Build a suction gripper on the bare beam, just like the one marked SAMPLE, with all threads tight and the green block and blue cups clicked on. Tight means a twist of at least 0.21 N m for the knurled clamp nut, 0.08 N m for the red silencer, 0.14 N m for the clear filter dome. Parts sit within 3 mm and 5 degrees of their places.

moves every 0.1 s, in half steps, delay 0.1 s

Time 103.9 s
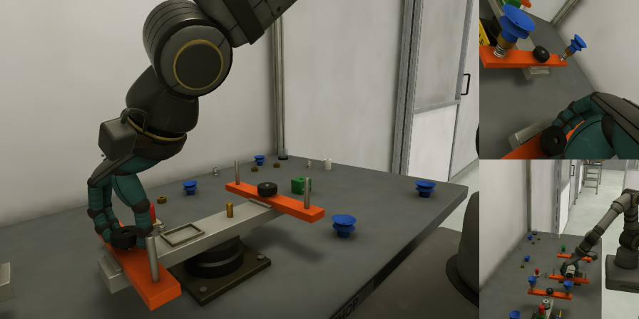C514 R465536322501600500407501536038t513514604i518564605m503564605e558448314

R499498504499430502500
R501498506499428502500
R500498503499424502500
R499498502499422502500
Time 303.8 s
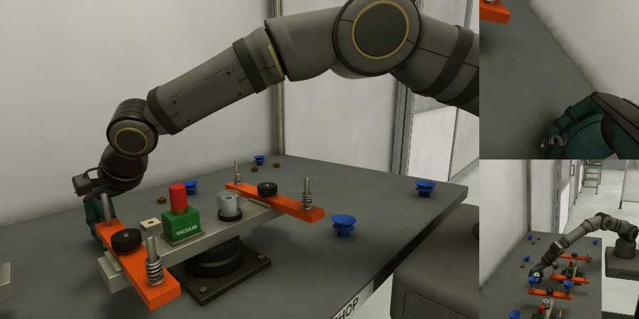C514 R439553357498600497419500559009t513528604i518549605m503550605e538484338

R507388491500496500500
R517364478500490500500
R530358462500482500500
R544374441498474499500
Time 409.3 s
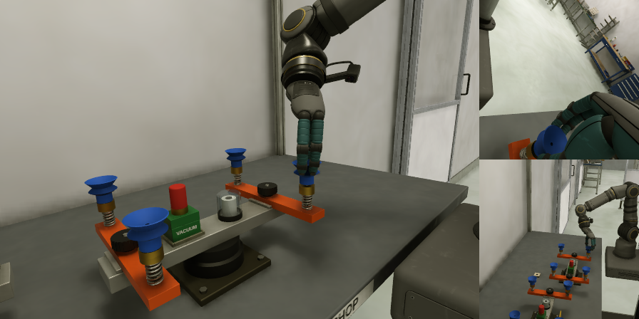C514 R523523344496600499477498403033t512517604i518562605m503564605e590447336

Rt500498500i500502500m500502500
Rt500498500i500502500m501503500
R499498502t500497500i500503500m500503500
R499490502t500494500i500505500m500504500
R499480502m500502500
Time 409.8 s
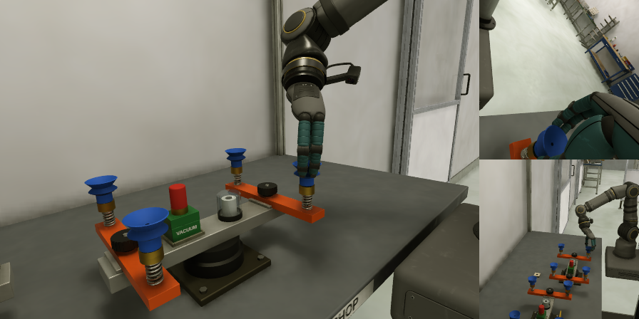C514 R523523344496600499477498403039t512514604i518565605m504567605e590447336

R500474503500500497500t501497500
R499474504502500494500
R500480516503500492500
R507490533
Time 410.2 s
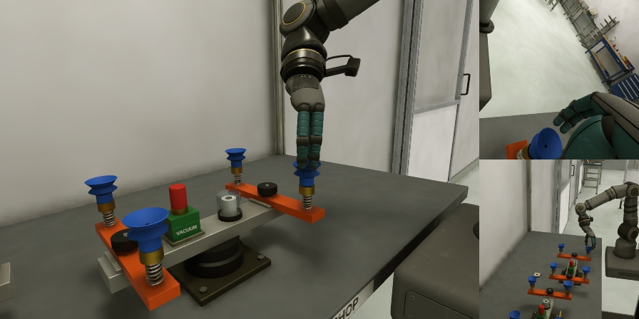C514 R522519345498600499477499403046t513510604i518569605m504568605e591447336

R511498544
R509504543
R506510531
R502516514
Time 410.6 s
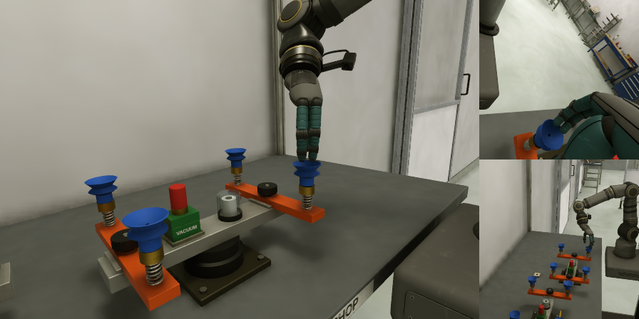C514 R524519351500600500477500403046t513510604i518569605m504568605e589447337

R500518503
R501516498
R500516500
R500514500501500498500
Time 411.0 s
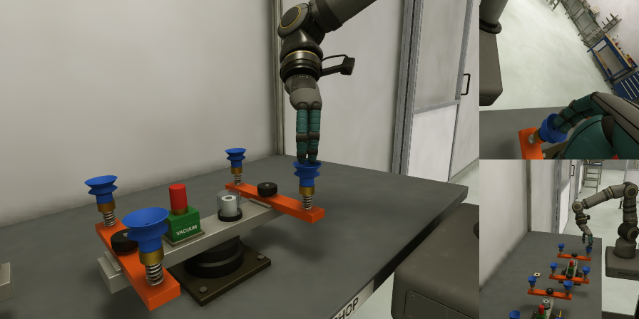C514 R524521351499600500477499403045t513510604i518568605m504567605e588447337

R500506500m500502501
R500494500
R498488496i500502501m499503501
R496486486
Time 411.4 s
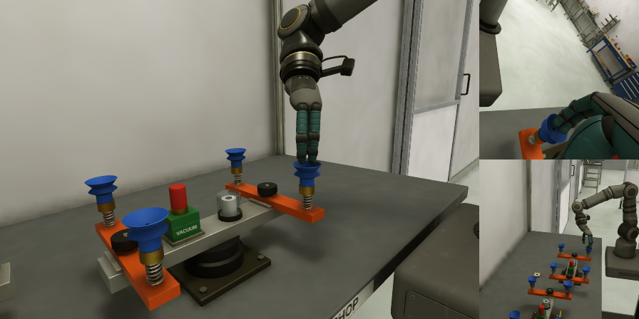C514 R524520351500600499477499403045t513510604i518568605m504568605e588447337

R494490472m500501500
R491498460i500499500m500499500
R493506461
R494514475m500499500
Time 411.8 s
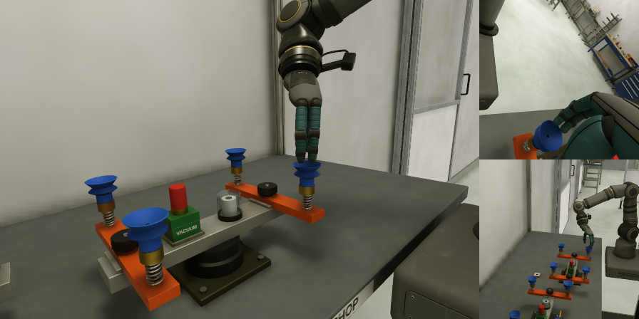C514 R523519347500600500477500403046t513510604i518569606m503569605e590447336

R497520490
R498522499
R500518503
hold
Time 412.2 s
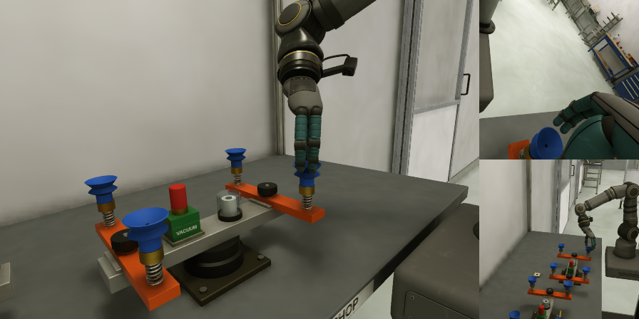C514 R522522344500600500477500403046t513510604i518569606m503569606e589447336

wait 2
R500500500
hold
Rt500503500i500497500m500497500
Rt500505500i500492500m500495500
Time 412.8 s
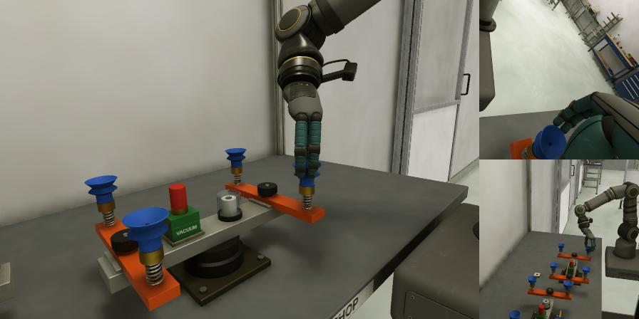C514 R522523344500600500477500403046t513510604i518569606m503569606e589447336

Rt500505500i500495500m500495500
Rt500504500i500494500m500495500
Rt500504500i500495500m500494500
Rt499500500i500498500m500499500
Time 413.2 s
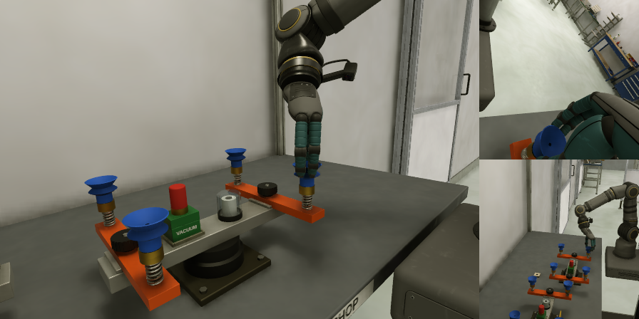C514 R522523344500600500477500403035t513515604i518562606m503562606e589447336

Rt500506499i500496499m500499499
Rt501513498i500492498m500497499
R500498503t501517496i500489497m500495498
Rt501515497
R500496503t501516496i499488497m501493498
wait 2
Rt500508499i500494499m500497499
Rt500500501i501500500m499500500
R500498503t500499500i500501500m500501500
Rt500499500i500502500m500502500
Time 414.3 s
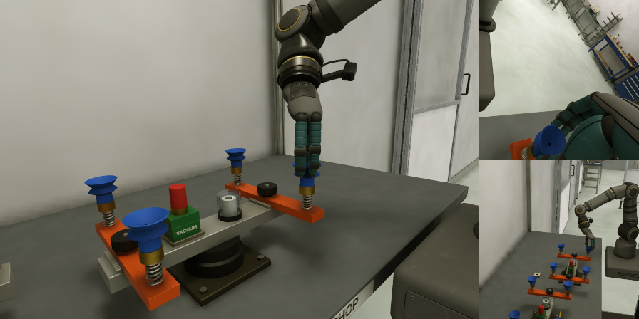C514 R522523344500600500477500403035t513515605i519563606m503563605e589447336

Rt500498500i500502500m500502500
R502498501t500497500i500502500m500503500
R502484501t500492500i499509500m500508500
R502464501t500487500i499514500m500513500
R502428501t500488500i499513500m500512500
R502400501
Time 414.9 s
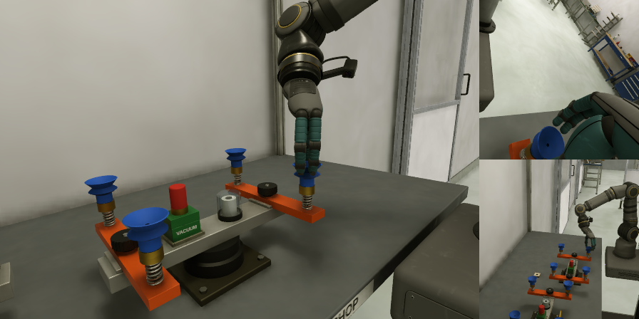C514 R522520344500600501477501403056t513505605i518574606m503573605e591446336

R499390502
R500398503
R500422503
R502446501
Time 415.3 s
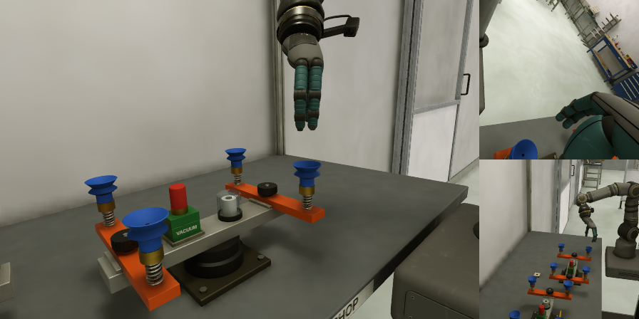C514 R522503344500600501477501403066t513500605i518578606m503578605e594446335

R502470501
hold
hold
hold
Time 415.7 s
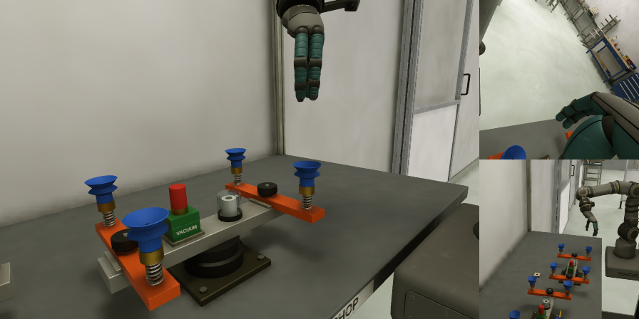C514 R522498344500600501477501403066t513500605i517578606m503578605e595446335

hold
hold
hold
hold
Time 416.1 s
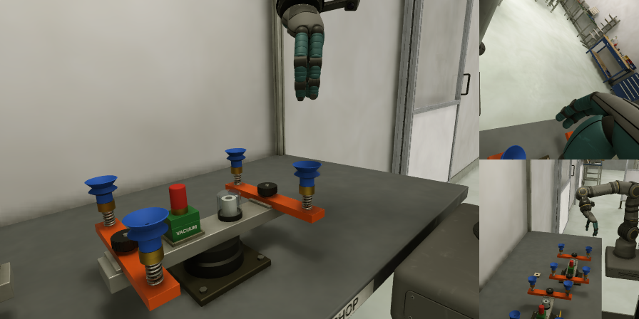C514 R522498344500600500477500403066t513500605i517578606m503578605e595446335

hold
hold
hold
hold
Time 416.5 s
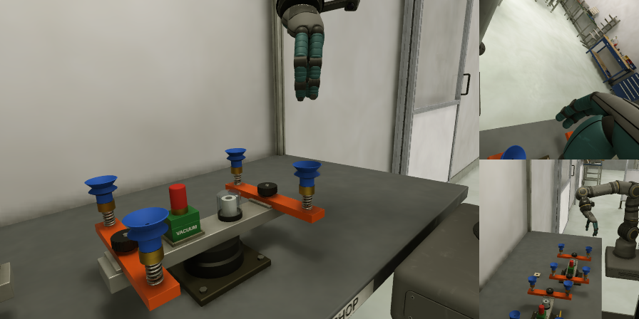C514 R522498344500600500477500403066t513500605i518578606m503578605e595446335

done
